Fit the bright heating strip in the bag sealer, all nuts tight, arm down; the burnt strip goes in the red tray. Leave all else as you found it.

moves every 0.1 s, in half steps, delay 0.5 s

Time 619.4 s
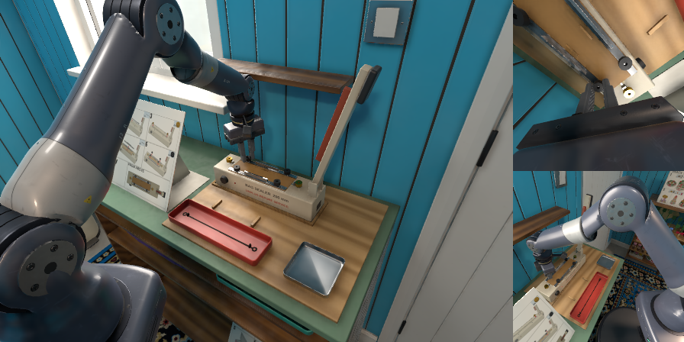C536 R488627441502600504414504450021e457519377

R499500499499394496500
R499502499499390496500
R500502497496392496500
R501500499496394496500
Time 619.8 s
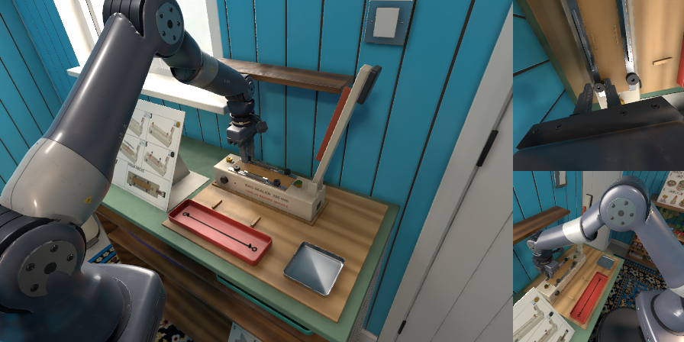C536 R488627441503600504463505407024e457519377

R500500500497392494500
R499500499497392494500
R500500497496394496500
R500502497496392496500
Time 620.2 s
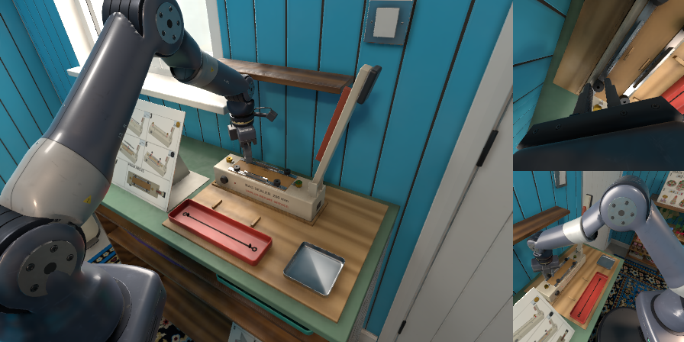C536 R488627441503600504543503410024e457519377

R500502497497392497500
R499500499499392496500
R499500499497392494500
R499502499497390494500
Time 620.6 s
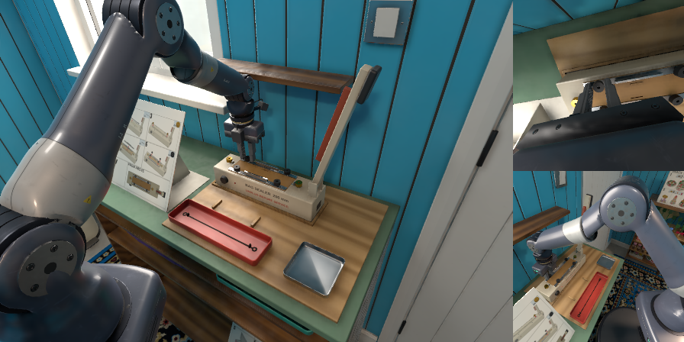C536 R488626441503600504595498470024e457519377

R501502499496392496500
R500500497496392496500
R499500499497392494500
R499500499499392496500
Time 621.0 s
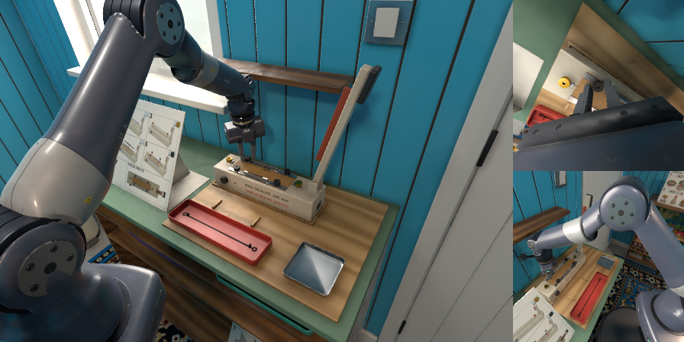C536 R488626441503600504586496551024e457519377

R500500497499392496500
R501502499499400496500
R499502499497440497500
R499502499499478499500
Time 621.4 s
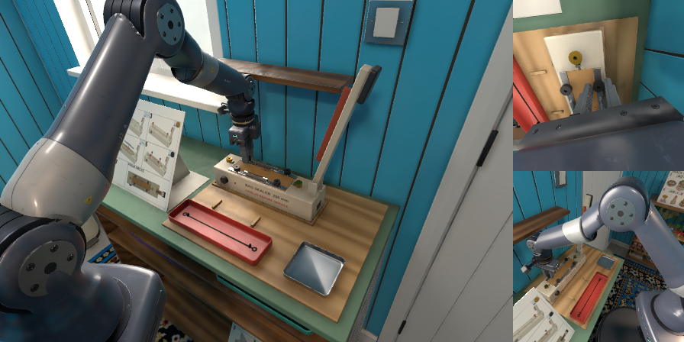C536 R488627441503600504521496598024e457519377

hold
hold
R500500497501520501492
R500500497501542501500
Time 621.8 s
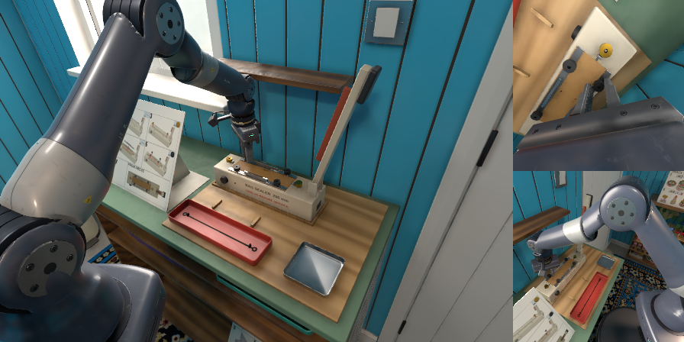C536 R488627441503600504455498589024e457519377

R500500497503570503500
R500500497503594503500
R500500497503604506497
R500500497503608506500
